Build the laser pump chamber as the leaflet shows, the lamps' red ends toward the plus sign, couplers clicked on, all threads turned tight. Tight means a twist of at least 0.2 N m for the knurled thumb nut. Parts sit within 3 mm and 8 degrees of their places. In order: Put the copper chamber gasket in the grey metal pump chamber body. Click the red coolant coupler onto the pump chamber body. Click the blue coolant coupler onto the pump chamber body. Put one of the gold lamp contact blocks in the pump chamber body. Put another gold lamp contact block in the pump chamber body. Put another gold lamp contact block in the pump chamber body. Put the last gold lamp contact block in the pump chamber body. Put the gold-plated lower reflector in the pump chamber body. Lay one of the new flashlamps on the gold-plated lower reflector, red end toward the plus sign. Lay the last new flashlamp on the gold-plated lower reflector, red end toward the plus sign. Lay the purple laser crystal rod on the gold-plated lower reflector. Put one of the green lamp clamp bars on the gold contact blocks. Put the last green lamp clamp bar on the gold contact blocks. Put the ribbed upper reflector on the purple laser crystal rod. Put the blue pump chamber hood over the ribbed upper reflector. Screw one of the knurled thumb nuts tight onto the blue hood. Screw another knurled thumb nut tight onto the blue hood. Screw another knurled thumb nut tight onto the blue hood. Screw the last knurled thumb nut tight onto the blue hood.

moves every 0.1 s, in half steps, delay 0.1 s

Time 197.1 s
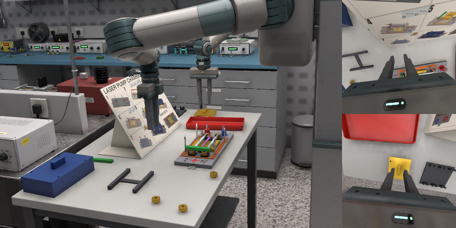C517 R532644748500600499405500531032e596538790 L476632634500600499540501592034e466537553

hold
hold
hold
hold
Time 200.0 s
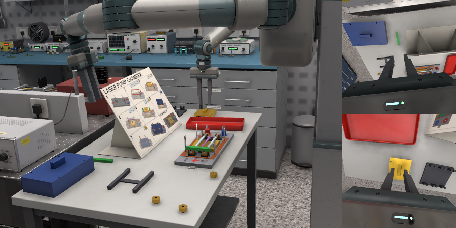C517 R532644748500600500405500531032e596538790 L425601621520598494532499595034e465522559

L468630516497498494500
L481640515497498494500
L496644507496498496500
L509642503496498496500
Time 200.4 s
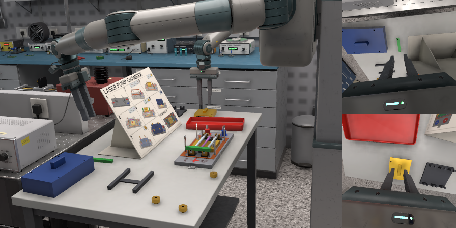C517 R532644748500600500405500531032e596538790 L419619624525596493531499595034e464534573

L524630495
L535612489499498499500
L538584486
L536558485
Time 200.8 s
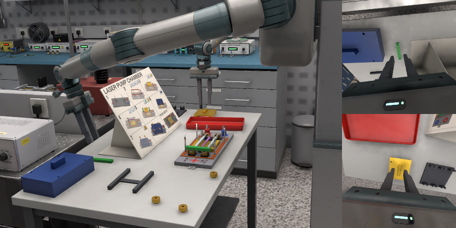C517 R532644748500600499405500531032e596538790 L421641624528596491530500595034e467547581

L527532489
hold
hold
L503498497
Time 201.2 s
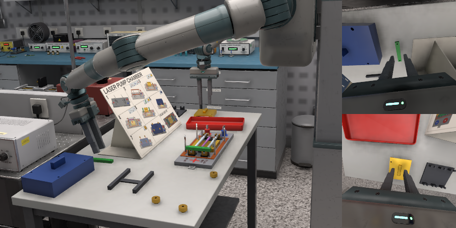C517 R532644747500600500405500531032e596538790 L425648623528596492530500596034e468551577

hold
hold
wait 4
L506514497500502500500
L506530497500504500500
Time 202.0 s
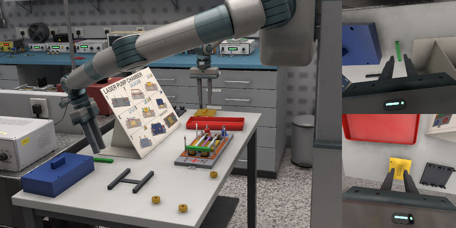C517 R532644748500600500405500531032e596538790 L425648623528596492529500596034e468551577

L507544496
L504546496
L504538498
L501526499
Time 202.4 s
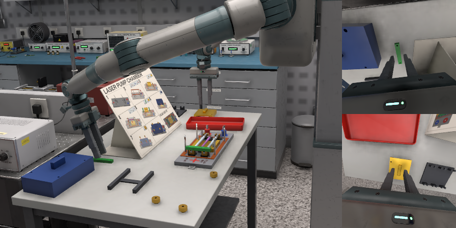C517 R532644748500600500405500531032e596538790 L426654622528596491531500595034e469555580

L503514497
hold
L503500497
hold
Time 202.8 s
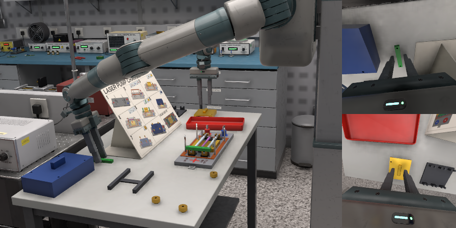C517 R532644748500600500405500531032e596538790 L426658622528596491531500595034e470557582

hold
hold
L503498497500500500474
hold
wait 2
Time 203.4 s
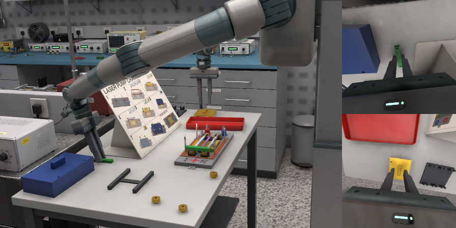C517 R532644748500600500405500531032e596538790 L426658622528596491531500595015e470557582

L501490496
L500478492
L497460477
L493446461
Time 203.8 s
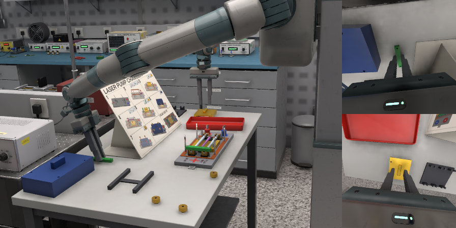C517 R532644748500600499405500531032e596538790 L426656622528596491531500595015e469557581

L493428441
L495408427
L509394423
L527386431e493422397
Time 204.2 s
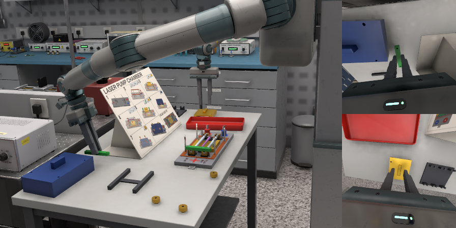C517 R532644748500600499405500531032e596538790 L424645613527596491531500595015e467550570

L553388451
L574392471
L599402492
L616414511
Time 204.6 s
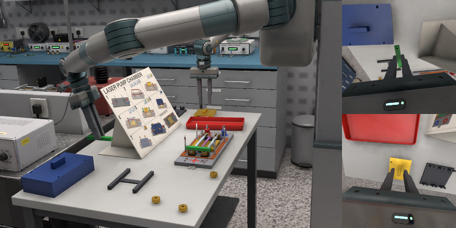C517 R532644747500600499405500531032e596538790 L432627606527596491531500595015e467537552

L629432527500502497500
L638452541
L640472550500504497500
L640492559
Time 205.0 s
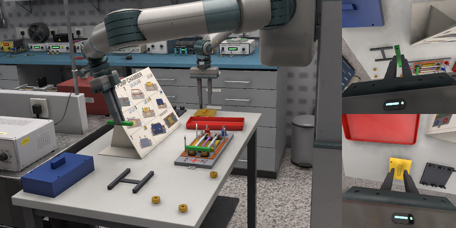C517 R532644747500600500405500531032e596538790 L452617610527596491532500595015e469530542

L640504565500504497500e491504533
L640514567
L639520569501504499500
L637524570
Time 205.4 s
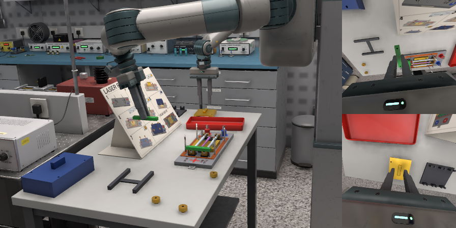C517 R532644748500600500405500531032e596538790 L473618620527596490534501594015e468530545

L636526569501502499500
L635526567
L633528569501502499500
L635530567e494536599
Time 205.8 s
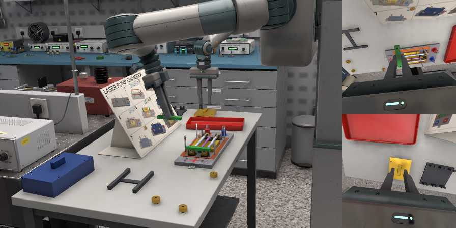C517 R532644748500600500405500531032e596538790 L494622632527596489535500594015e466534556

L632532568
L632534568
L626534571
L621536573
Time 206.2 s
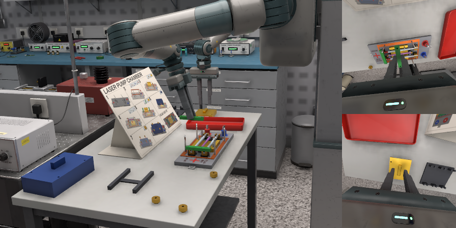C517 R532644748500600500405500531032e596538790 L515627643527596489536500593015e465540572

L604534571
L581532566
L551532551
L528534532e515526545
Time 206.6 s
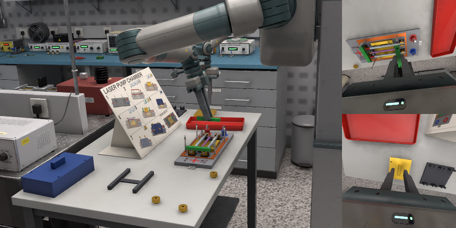C517 R532644748500600499405500531032e596538790 L531633655527596489536500593015e468549590

L512538517
L503542506
L503536500500500500500
L501524499
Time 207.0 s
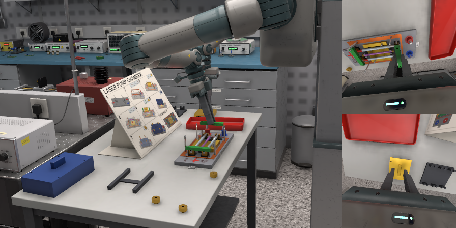C517 R532644748500600500405500531032e596538790 L533640658528596490536500593015e470553596

hold
hold
hold
hold
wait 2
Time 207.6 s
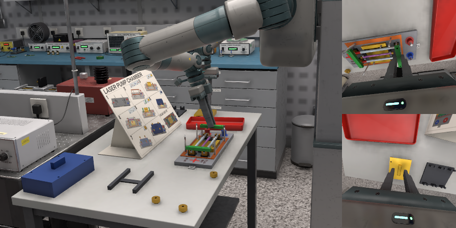C517 R532644748500600499405500531032e596538790 L533642658528596489536500593015e471555596

L501502496
L500506494
L500510494
L500512494501500501500
L500512494
